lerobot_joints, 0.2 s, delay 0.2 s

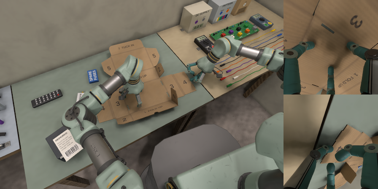R joints 81 53 -91 89 -93 78 96, 522 -247 13, 0 47 -88, -1 88 47, 10, tips 0 -1 147, 17 10 109, -16 10 108. L joints 76 24 -77 92 -144 120 90, 519 93 17, 0 -1 -100, 42 91 -1, 89, tips 0 52 147, 46 -26 147, -45 -26 146. Torso joints 259. Base. Camera 93 215 763, 49 -19 -85, -35 -94 1
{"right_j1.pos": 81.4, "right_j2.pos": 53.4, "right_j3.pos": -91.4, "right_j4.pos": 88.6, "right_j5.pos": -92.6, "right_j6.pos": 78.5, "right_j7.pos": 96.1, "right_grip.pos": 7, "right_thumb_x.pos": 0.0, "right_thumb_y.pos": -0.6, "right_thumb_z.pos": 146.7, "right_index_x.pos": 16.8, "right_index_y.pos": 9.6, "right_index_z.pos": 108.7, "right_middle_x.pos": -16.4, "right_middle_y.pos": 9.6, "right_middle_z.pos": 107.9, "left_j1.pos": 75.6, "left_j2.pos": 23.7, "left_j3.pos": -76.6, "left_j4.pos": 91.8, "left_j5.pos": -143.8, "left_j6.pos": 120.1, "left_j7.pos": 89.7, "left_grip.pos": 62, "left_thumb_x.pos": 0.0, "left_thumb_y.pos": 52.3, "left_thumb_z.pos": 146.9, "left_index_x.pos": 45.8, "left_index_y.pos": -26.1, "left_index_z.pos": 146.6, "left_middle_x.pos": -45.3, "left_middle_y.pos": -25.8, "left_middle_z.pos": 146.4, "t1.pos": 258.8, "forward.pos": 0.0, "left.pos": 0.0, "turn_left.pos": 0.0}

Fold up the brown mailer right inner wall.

{"right_j1.pos": 82.2, "right_j2.pos": 53.0, "right_j3.pos": -91.3, "right_j4.pos": 89.0, "right_j5.pos": -92.7, "right_j6.pos": 79.2, "right_j7.pos": 96.8, "right_grip.pos": 7, "right_thumb_x.pos": 0.0, "right_thumb_y.pos": 0.7, "right_thumb_z.pos": 147.0, "right_index_x.pos": 16.9, "right_index_y.pos": 9.7, "right_index_z.pos": 108.6, "right_middle_x.pos": -16.5, "right_middle_y.pos": 9.7, "right_middle_z.pos": 107.8, "left_j1.pos": 74.6, "left_j2.pos": 23.8, "left_j3.pos": -76.9, "left_j4.pos": 92.0, "left_j5.pos": -144.6, "left_j6.pos": 119.3, "left_j7.pos": 90.3, "left_grip.pos": 52, "left_thumb_x.pos": 0.0, "left_thumb_y.pos": 52.8, "left_thumb_z.pos": 146.9, "left_index_x.pos": 39.8, "left_index_y.pos": -25.3, "left_index_z.pos": 147.6, "left_middle_x.pos": -42.1, "left_middle_y.pos": -24.4, "left_middle_z.pos": 147.4, "t1.pos": 258.4, "forward.pos": 0.0, "left.pos": 0.0, "turn_left.pos": 0.0}
